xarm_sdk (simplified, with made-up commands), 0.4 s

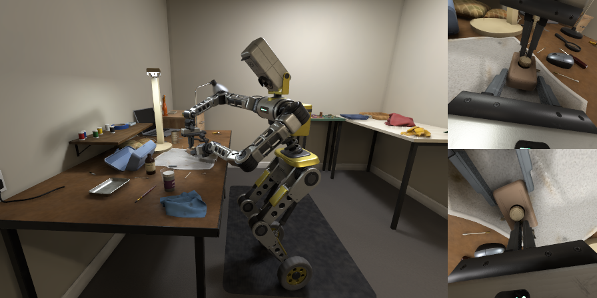R 493 -280 50, -1 0 -100, 94 34 -1, 5. L 462 -218 32, 43 -84 -34, -89 -45 0, 60. Base. Camera 550 1095 424, -19 -94 -28, -98 20 0
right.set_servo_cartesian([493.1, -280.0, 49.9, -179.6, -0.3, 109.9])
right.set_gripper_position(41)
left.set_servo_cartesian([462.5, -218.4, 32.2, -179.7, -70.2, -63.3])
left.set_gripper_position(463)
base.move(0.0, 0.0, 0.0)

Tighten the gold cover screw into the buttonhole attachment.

right.set_servo_cartesian([488.9, -280.4, 49.9, -179.6, -0.4, 81.3])
right.set_gripper_position(157)
left.set_servo_cartesian([462.5, -218.6, 31.9, -179.7, -70.0, -63.2])
left.set_gripper_position(344)
